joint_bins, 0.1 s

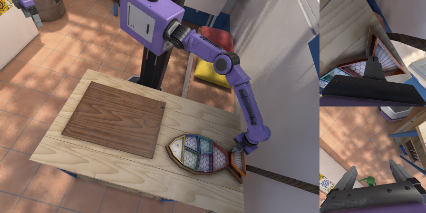R joints 150 4 -26 90 31 -72 -10, 506 -430 222, 0 0 -100, 0 100 0, 94. L joints 150 68 -44 44 5 -68 -71, 258 845 81, 5 12 -99, 37 92 14, 3. Torso joints 676. Base. Camera 808 563 879, -49 -20 -85, -62 76 19

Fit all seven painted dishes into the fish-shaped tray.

128 128 128 128 128 128 128 255 122 132 134 126 126 130 128 1 128 128 128 128
